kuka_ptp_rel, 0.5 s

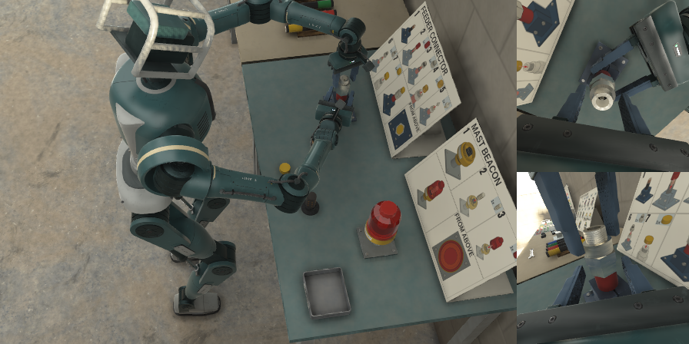R joints 68 9 -99 65 -118 -15 11, 580 166 97, 43 90 -9, 90 -43 3, 58. L joints 87 26 -81 64 -96 95 -35, 586 177 146, 0 0 -100, -96 -29 0, 52. Torso joints 416. Base. Camera 156 -1032 1564, 7 54 -84, 99 -13 -1

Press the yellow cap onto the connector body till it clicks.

R: PTP_REL {A1 -6.09, A2 13.01, A3 12.72, A4 18.24, A5 3.21, A6 12.00, A7 -11.39}
R: GRIP(66.6)
L: PTP_REL {A1 2.61, A2 1.94, A3 2.73, A4 9.63, A5 2.73, A6 2.89, A7 11.66}
L: GRIP(61.4)
